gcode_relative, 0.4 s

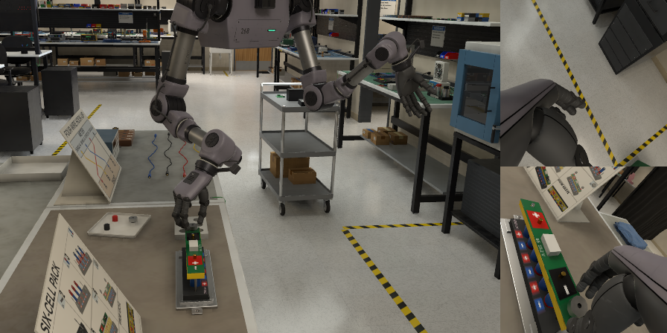R 299 -449 110, -1 0 -100, 4 -100 0, 35, tips 15 22 125, 23 72 126, 5 72 125, -12 41 60, -27 38 54. L 526 349 388, 81 -4 -59, 45 -61 66, 96, tips 15 12 123, 26 -105 124, 5 -106 125, -16 -106 122, -40 -102 103. Base. Camera 1371 -1272 672, -69 67 -29, 69 72 2

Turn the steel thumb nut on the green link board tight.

T1 G91 G1 X-0.6 Y0.6 Z0.0 A0.1 B0.0 C47.2 S36.3
T1 M100 (middle) 0.0 -0.9 0.0
T1 M100 (ring) 0.4 0.1 3.5
T1 M100 (little) 0.3 -0.3 2.4
